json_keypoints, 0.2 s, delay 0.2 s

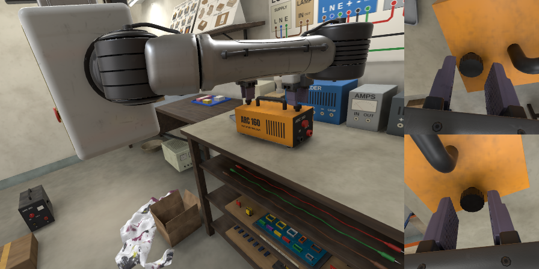R 612 -139 168, 0 0 -100, 98 -18 0, 36. L 598 97 168, 0 0 -100, -35 -94 0, 36. Base. Camera -65 -604 395, 46 81 -37, 83 -54 -16
{"right": {"points": [611.8, -138.1, 287.5, 583.9, -133.4, 167.6, 639.5, -143.6, 167.5]}, "left": {"points": [598.3, 96.3, 288.4, 588.3, 70.4, 168.3, 608.0, 122.9, 168.4]}, "base": [0.0, 0.0, 0.000]}

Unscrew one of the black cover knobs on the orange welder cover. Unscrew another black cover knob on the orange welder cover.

{"right": {"points": [612.2, -138.4, 263.9, 601.5, -136.0, 143.9, 621.7, -139.7, 143.8]}, "left": {"points": [597.9, 98.0, 265.5, 594.5, 88.0, 145.6, 601.5, 106.8, 145.5]}, "base": [0.0, 0.1, 0.000]}
